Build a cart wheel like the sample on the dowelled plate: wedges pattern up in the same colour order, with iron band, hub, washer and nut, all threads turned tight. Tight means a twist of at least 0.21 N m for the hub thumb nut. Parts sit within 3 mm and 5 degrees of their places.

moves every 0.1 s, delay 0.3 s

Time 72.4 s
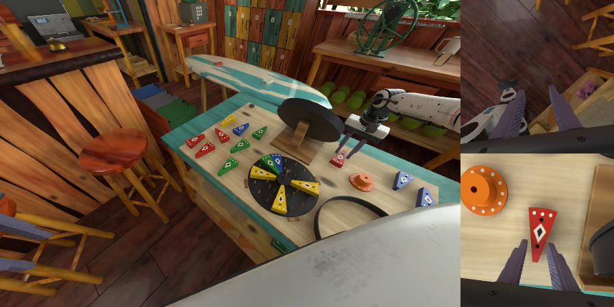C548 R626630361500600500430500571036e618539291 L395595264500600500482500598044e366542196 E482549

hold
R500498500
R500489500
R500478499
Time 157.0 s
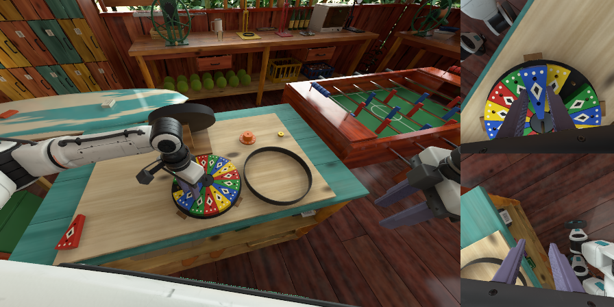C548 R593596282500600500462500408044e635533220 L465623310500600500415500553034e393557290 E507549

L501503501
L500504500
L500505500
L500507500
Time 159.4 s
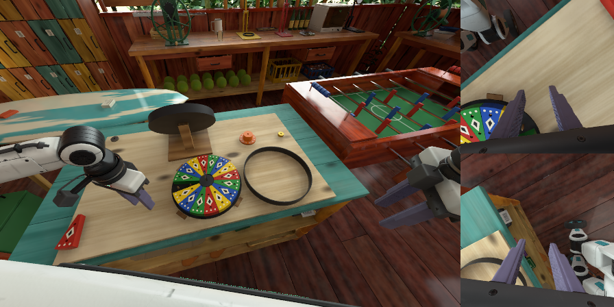C548 R593596282500600500462500408044e635533220 L427619299501600501403500526045e366544259 E507549

L450500485500489500500e498475456
L450500485500490500500e501479459
L451500486500489500500
L451500485500489501500
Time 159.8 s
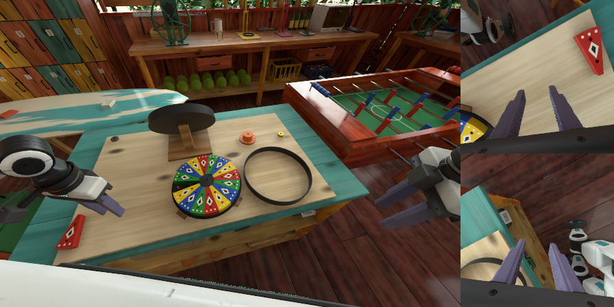C548 R593596282500600500462500408044e635533220 L405619292500600500400500509045e361531238 E507549

L453501485500490501500
L464506489500492501500
L476510493500494500500
L488508496
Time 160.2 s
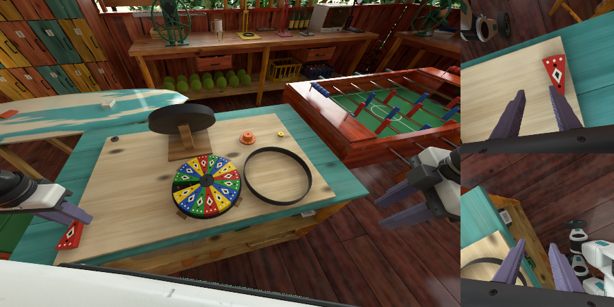C548 R593596282500600500462500408044e635533220 L383619286500600500400500493045e362522222 E507549

hold
L499500500
hold
L500501500
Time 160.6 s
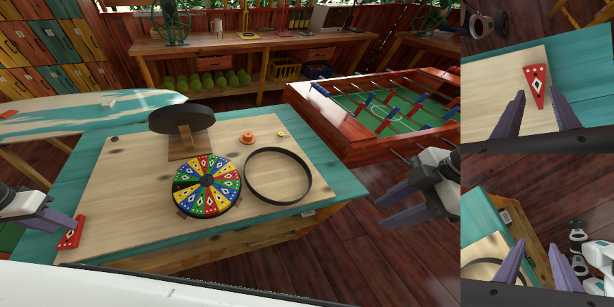C548 R593596282500600500462500408044e635533220 L374622283501600500401501486045e363519217 E507549

L501509500
L501517500
L500519501
L500517500
L500510500
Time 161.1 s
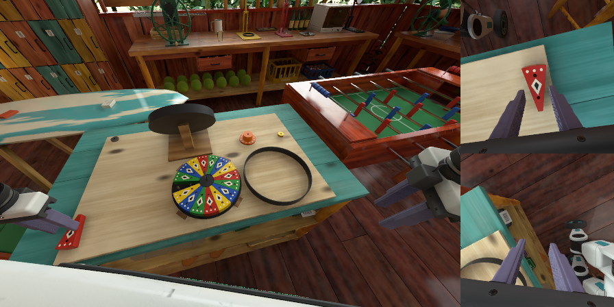C548 R593596282500600500462500408044e635533220 L374625283500600500401500486045e363520218 E507549

L500503500
hold
L500499500500500501460
L500500500500500501460
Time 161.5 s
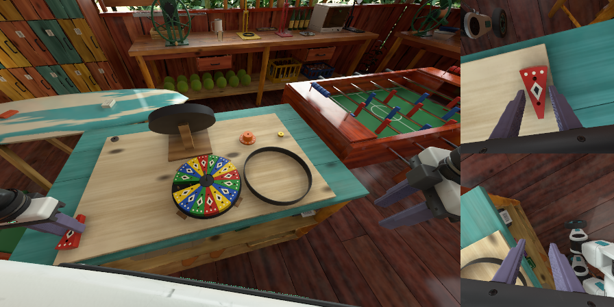C548 R593596282500600500462500408044e635533220 L374631283500600500401501486045e362521222 E507549

L500500500500500500460
L500500500500500499461
L500498500
L500489500e501500492
L502478501
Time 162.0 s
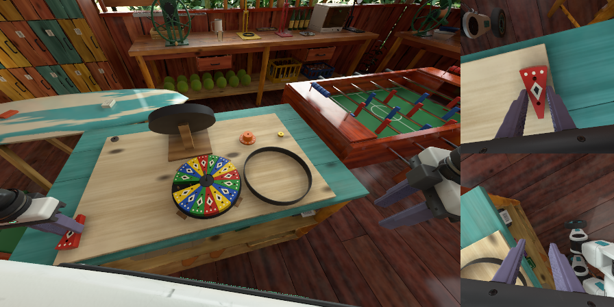C548 R593596282500600500462500408044e635533220 L374631283500600500401500486034e362521222 E507549

L508472504500504500500
L515473507499508500500
L524483512499513500500
L532494515500516500500
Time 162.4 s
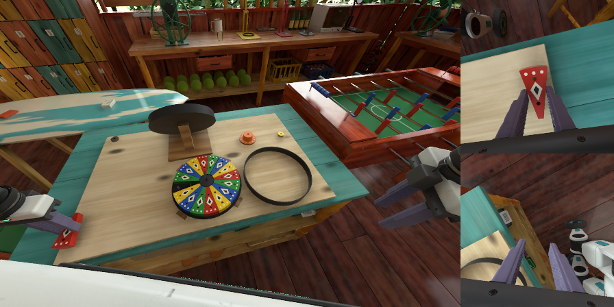C548 R593596282500600500462500408044e635533220 L374626283500600501401500486034e363521219 E507549

L534500517500517500500
L534500517500518500500
L534500516500518500500
L534500516500518500500
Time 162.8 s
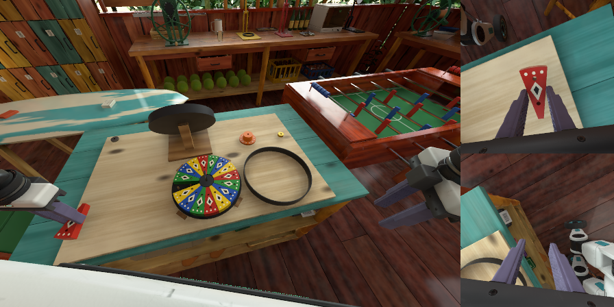C548 R593596282500600500462500408044e635533220 L384618288500600500400500504034e362522222 E507549

L535500517500518499500
L534500517500518499500
L534500517501517499500
L534500517501517500500
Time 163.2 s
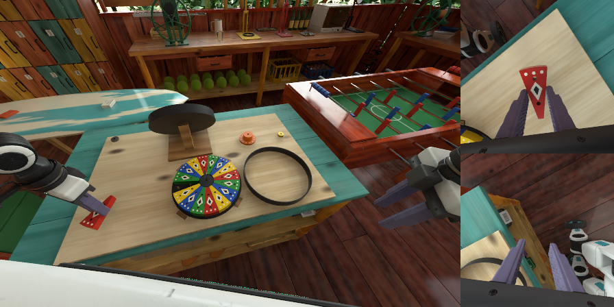C548 R593596282500600500462500408044e635533220 L399618295499600500405500531034e361529235 E507549

L534500517500518500500
L534500517500518500500
L534500516500517500500
L534500516500517500500
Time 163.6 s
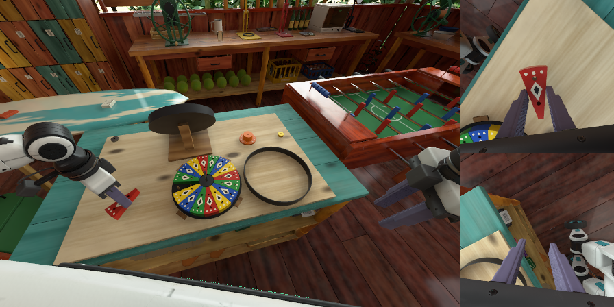C548 R593596282500600500462500408044e635533220 L415618303500600500416500555034e363538250 E507549

L534500517501518500500e520512535
L534500517501518500500
L534500516500518499500
L534500516500517499500
